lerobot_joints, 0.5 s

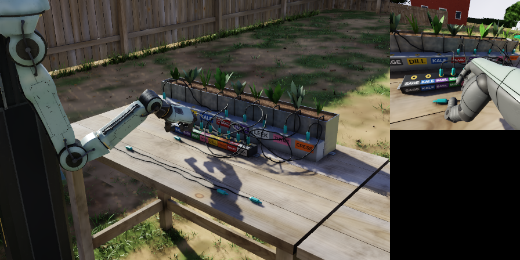R joints -67 7 115 18 -75 19, 191 552 67, -39 32 -87, 50 86 9, 25, tips 22 26 128, 22 87 130, 8 52 90, -13 49 80. Torso joints 640. Base. Camera 1410 -623 760, -64 66 -38, 73 69 -3
{"j1.pos": -67.4, "j2.pos": 7.1, "j3.pos": 115.2, "j4.pos": 18.2, "j5.pos": -75.0, "j6.pos": 19.5, "grip.pos": 22, "thumb_x.pos": 21.6, "thumb_y.pos": 25.5, "thumb_z.pos": 128.3, "index_x.pos": 22.2, "index_y.pos": 87.2, "index_z.pos": 130.1, "middle_x.pos": 8.2, "middle_y.pos": 52.2, "middle_z.pos": 90.0, "ring_x.pos": -13.4, "ring_y.pos": 48.6, "ring_z.pos": 79.8, "t1.pos": 639.7, "forward.pos": 0.0, "left.pos": 0.0, "turn_left.pos": 0.0}

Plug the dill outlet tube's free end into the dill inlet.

{"j1.pos": -68.7, "j2.pos": 6.3, "j3.pos": 112.5, "j4.pos": 16.7, "j5.pos": -74.9, "j6.pos": 25.0, "grip.pos": 22, "thumb_x.pos": 21.6, "thumb_y.pos": 25.5, "thumb_z.pos": 128.3, "index_x.pos": 21.9, "index_y.pos": 87.0, "index_z.pos": 130.1, "middle_x.pos": 8.2, "middle_y.pos": 52.2, "middle_z.pos": 90.1, "ring_x.pos": -13.4, "ring_y.pos": 48.6, "ring_z.pos": 79.9, "t1.pos": 639.7, "forward.pos": -0.2, "left.pos": 0.0, "turn_left.pos": 0.0}
